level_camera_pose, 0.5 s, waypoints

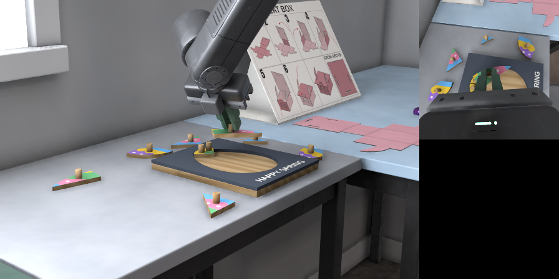R 41 298 1195, 26 78 57, 91 0 -42, 11. Camera 1158, 0 27 96, 100 0 0
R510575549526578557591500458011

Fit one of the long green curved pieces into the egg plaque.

R511577550530576557588500453000
